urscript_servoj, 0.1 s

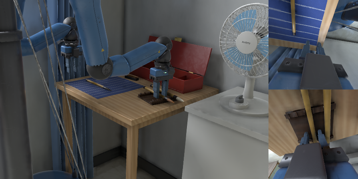R joints 5 5 102 0 -107 -83, 462 -252 788, 0 0 -100, 98 -21 0, 34. L joints -9 -22 136 0 -114 -82, 279 185 837, 0 0 -100, -100 2 0, 26. Torso joints 651. Base. Camera -483 -1065 1226, 66 68 -32, 73 -68 3
servoj([0.0948, 0.0869, 1.7726, -0.0011, -1.8597, -1.4522]) # right
rq_move(164) # right
servoj([-0.1549, -0.3884, 2.3782, -0.0002, -1.9925, -1.4386]) # left
rq_move(184) # left
set_torso([0.651])
set_base([0.000, 0.000, 0.0000])

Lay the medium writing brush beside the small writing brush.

servoj([0.0946, 0.0874, 1.7709, -0.0012, -1.8590, -1.4520]) # right
rq_move(229) # right
